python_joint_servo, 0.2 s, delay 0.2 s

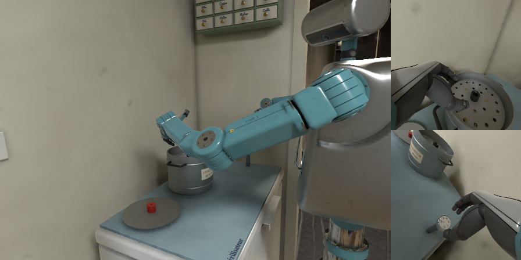R joints 66 70 -71 84 96 -47 -23, 517 -415 177, 0 1 -100, 87 49 0, 54, tips 15 12 124, 24 81 126, 6 81 126. L joints 62 20 -45 63 74 -50 27, 645 57 245, -7 -70 -71, -99 13 -3, 58, tips 15 -11 125, 21 -83 126, 4 -83 126. Torso joints 415. Base. Camera -12 837 504, 57 -80 -19, -81 -58 -4
right.servo_j([1.152, 1.222, -1.244, 1.466, 1.670, -0.821, -0.395])
right.gripper.move(0.054)
right.move_thumb(0.015, 0.012, 0.124)
right.move_index(0.024, 0.081, 0.126)
right.move_middle(0.006, 0.081, 0.126)
left.servo_j([1.086, 0.344, -0.793, 1.092, 1.287, -0.874, 0.479])
left.gripper.move(0.058)
left.move_thumb(0.015, -0.011, 0.125)
left.move_index(0.021, -0.083, 0.126)
left.move_middle(0.004, -0.083, 0.126)
torso.move(0.415)
base.move(0.000, 0.000, 0.000)

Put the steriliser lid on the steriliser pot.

right.servo_j([1.154, 1.222, -1.244, 1.466, 1.668, -0.822, -0.393])
left.servo_j([0.913, 0.616, -0.663, 1.308, 1.325, -0.844, 0.552])
left.move_index(0.021, -0.084, 0.126)
left.move_middle(0.004, -0.082, 0.126)
